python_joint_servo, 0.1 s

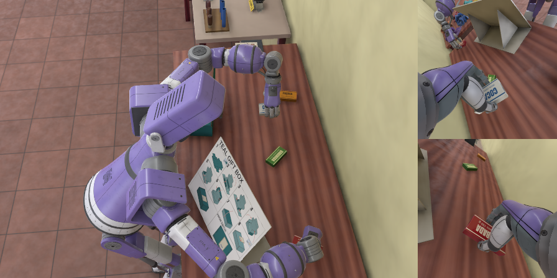R joints 89 54 -74 79 104 -52 -50, 562 -241 850, 1 1 -100, 48 88 2, 45, tips 16 14 124, 20 74 125, 4 74 125, -13 73 121. L joints 113 59 -82 78 111 -87 -79, 520 320 987, 8 21 -97, 13 97 22, 45, tips 16 -14 125, 21 -74 126, 4 -73 125, -12 -74 122. Torso joints 426. Base. Camera 157 -912 2399, 5 61 -79, 99 -11 -2
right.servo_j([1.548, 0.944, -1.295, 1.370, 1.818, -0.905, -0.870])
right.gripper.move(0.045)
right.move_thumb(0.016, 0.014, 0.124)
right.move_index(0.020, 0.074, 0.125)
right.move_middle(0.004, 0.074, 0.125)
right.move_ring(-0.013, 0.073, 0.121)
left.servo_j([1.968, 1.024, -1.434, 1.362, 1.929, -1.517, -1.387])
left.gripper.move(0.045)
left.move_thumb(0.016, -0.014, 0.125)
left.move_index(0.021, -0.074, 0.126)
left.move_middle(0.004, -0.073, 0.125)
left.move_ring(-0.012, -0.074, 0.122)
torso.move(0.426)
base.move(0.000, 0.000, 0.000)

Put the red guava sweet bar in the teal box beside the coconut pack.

right.servo_j([1.554, 0.947, -1.292, 1.376, 1.817, -0.916, -0.862])
right.gripper.move(0.030)
right.move_thumb(0.016, 0.029, 0.122)
right.move_index(0.020, 0.065, 0.123)
right.move_middle(0.004, 0.069, 0.124)
right.move_ring(-0.013, 0.071, 0.121)
left.servo_j([1.968, 1.024, -1.434, 1.363, 1.929, -1.517, -1.386])
left.gripper.move(0.030)
left.move_thumb(0.016, -0.030, 0.123)
left.move_index(0.021, -0.065, 0.124)
left.move_middle(0.004, -0.068, 0.124)
left.move_ring(-0.012, -0.072, 0.121)
